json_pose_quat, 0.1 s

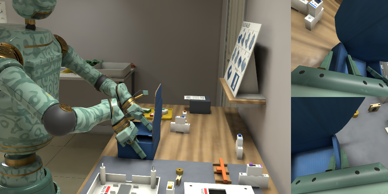R 542 -101 22, 60 -4 -80, -5 -100 1, 9. L 551 99 53, 70 -27 -66, -3 -94 35, 43. Base. Camera 679 -1213 533, -11 96 -25, 99 12 1
{"right": {"position": [0.542, -0.101, 0.022], "rotation": [0.012, 0.948, -0.021, 0.317], "gripper": 0.009}, "left": {"position": [0.551, 0.099, 0.053], "rotation": [0.172, 0.909, 0.054, 0.377], "gripper": 0.043}, "base": [0.000, 0.000, 0.000]}

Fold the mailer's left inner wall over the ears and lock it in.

{"right": {"position": [0.543, -0.102, 0.013], "rotation": [0.013, 0.941, -0.018, 0.337], "gripper": 0.006}, "left": {"position": [0.554, 0.101, 0.042], "rotation": [0.099, 0.930, 0.018, 0.352], "gripper": 0.038}}
